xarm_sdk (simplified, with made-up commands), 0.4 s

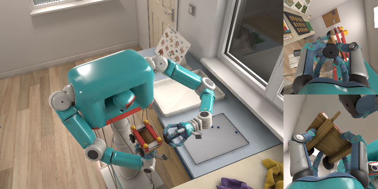R 384 0 363, 0 0 100, -100 0 0, 93, tips 0 -53 123, 39 0 123, 0 53 123, -41 0 124. L 426 90 364, 0 -100 1, 39 1 92, 38, tips 0 25 122, 25 0 122, 0 -26 122, -26 0 122. Base. Camera 919 -254 1203, -66 31 -68, 48 88 -6
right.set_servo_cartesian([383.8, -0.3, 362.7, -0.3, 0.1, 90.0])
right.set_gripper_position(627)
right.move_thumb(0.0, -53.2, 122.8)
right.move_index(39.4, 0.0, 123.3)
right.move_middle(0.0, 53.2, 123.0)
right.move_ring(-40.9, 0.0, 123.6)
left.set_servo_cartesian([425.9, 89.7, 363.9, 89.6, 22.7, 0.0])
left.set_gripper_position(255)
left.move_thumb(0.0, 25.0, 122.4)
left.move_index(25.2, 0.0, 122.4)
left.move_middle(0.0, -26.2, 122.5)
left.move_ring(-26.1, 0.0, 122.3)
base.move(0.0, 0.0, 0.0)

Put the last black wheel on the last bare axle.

right.set_servo_cartesian([383.8, -0.4, 363.2, -0.3, 0.1, 90.0])
right.set_gripper_position(529)
right.move_thumb(0.0, -11.2, 112.7)
right.move_index(-9.6, 3.0, 94.3)
right.move_middle(0.0, -1.9, 102.9)
right.move_ring(8.1, 3.0, 93.6)
left.set_servo_cartesian([426.9, 74.5, 365.9, 90.4, 22.5, 0.3])
left.set_gripper_position(155)
left.move_thumb(0.0, 13.5, 118.0)
left.move_index(7.2, 0.0, 115.3)
left.move_middle(0.0, -7.3, 114.5)
left.move_ring(-9.1, 0.0, 115.3)
base.move(-0.1, 0.1, 0.0)
